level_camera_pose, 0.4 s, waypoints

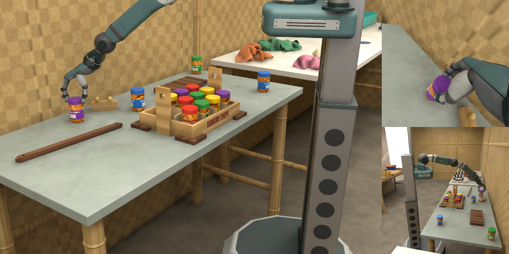R -423 485 1493, -5 98 -17, -95 0 32, 48, tips 15 15 124, 21 78 125, 4 79 125. Base. Camera 572, 0 37 93, 100 1 0
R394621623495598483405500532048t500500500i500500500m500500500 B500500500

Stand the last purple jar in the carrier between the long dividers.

R394617623495598483405500532032t501516498i499489499m501493499
